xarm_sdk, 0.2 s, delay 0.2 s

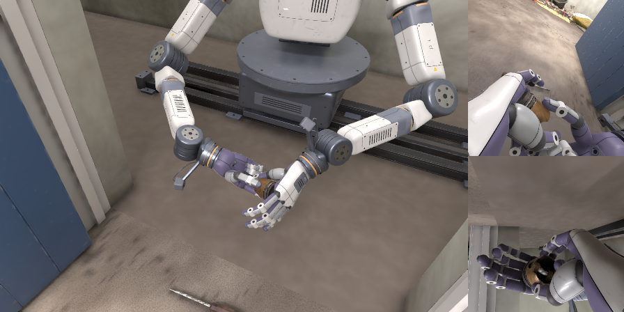R 594 -15 175, 48 83 26, -39 48 -79, 42, tips 15 18 124, 24 75 125, 6 76 125, -10 43 56, -22 41 51. L 610 -43 167, 7 -89 -45, -99 -11 6, 91, tips 14 -12 124, 24 -110 117, 3 -127 118, -12 -112 114, -34 -116 93. Base. Camera 1116 51 746, -72 -19 -67, -26 97 1
right.set_servo_cartesian([593.6, -15.3, 174.6, -71.5, 33.9, -19.6])
right.set_gripper_position(374)
right.move_thumb(15.2, 18.1, 123.9)
right.move_index(24.2, 75.0, 125.1)
right.move_middle(6.1, 75.8, 125.4)
right.move_ring(-9.9, 42.7, 56.2)
right.move_little(-21.8, 41.5, 51.0)
left.set_servo_cartesian([609.9, -43.5, 166.9, 172.7, -62.7, -77.0])
left.set_gripper_position(807)
left.move_thumb(13.9, -12.1, 124.2)
left.move_index(23.7, -109.9, 117.0)
left.move_middle(2.7, -126.6, 118.2)
left.move_ring(-12.0, -111.7, 113.8)
left.move_little(-34.4, -115.9, 93.4)
base.move(0.0, 0.0, 0.0)

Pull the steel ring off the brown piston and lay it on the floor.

right.set_servo_cartesian([594.6, -15.3, 175.2, -71.4, 33.8, -19.5])
right.set_gripper_position(244)
right.move_thumb(16.3, 39.3, 119.2)
right.move_index(22.7, 63.4, 123.0)
right.move_middle(5.9, 63.9, 121.9)
right.move_ring(-9.8, 41.9, 56.6)
right.move_little(-21.3, 41.1, 51.4)
left.set_servo_cartesian([607.8, -36.2, 173.7, 172.6, -62.8, -76.9])
left.set_gripper_position(787)
left.move_thumb(14.6, -12.5, 124.0)
left.move_index(22.4, -108.8, 120.4)
left.move_middle(3.2, -126.5, 119.8)
left.move_ring(-13.2, -113.2, 116.2)
left.move_little(-34.3, -116.5, 92.8)
